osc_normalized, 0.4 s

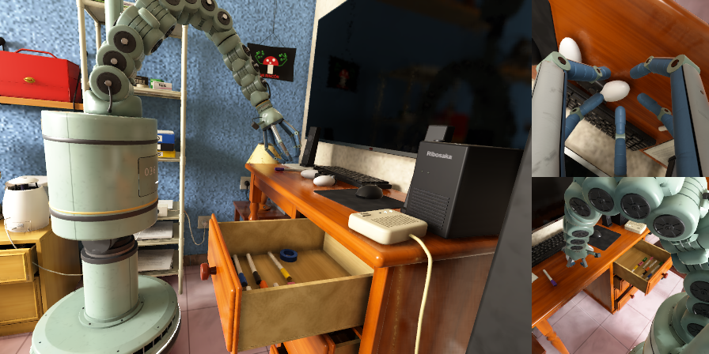R 582 191 268, 54 -6 -84, 11 99 0, 48, tips 0 -30 191, 29 -9 192, 18 24 191, -18 24 192, -28 -9 191. Camera 509 -774 383, -1 98 -20, 100 3 8

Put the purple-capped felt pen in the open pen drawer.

[0.052, 0.456, -0.015, -0.103, 0.060, 0.442, 0.47, 0.000, 0.000, 0.000, 0.000, 0.000, 0.000, 0.000, 0.000, 0.000, 0.000, 0.000, 0.000, 0.000, 0.000, 0.000]
